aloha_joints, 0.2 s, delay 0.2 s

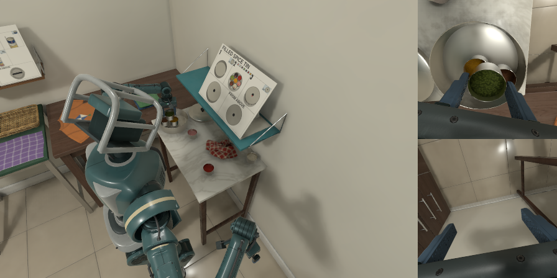R joints 89 102 -87 135 86 -83 33, 302 -388 204, 17 0 -99, 0 100 0, 110. L joints 61 86 -74 92 84 -76 78, 388 537 111, 3 6 -100, -94 33 -1, 61. Torso joints 426. Base. Camera 46 -544 1084, 34 58 -74, 86 -50 1
[1.070, 1.495, -1.293, 1.601, 1.467, -1.331, 1.357, 0.55, 1.557, 1.780, -1.524, 2.359, 1.507, -1.448, 0.580, 1.00, 0.426, 0.000, 0.000, 0.000]

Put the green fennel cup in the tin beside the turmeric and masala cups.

[1.077, 1.425, -1.261, 1.331, 1.479, -1.347, 1.149, 0.50, 1.557, 1.780, -1.525, 2.359, 1.507, -1.447, 0.580, 1.00, 0.426, 0.000, 0.000, 0.000]
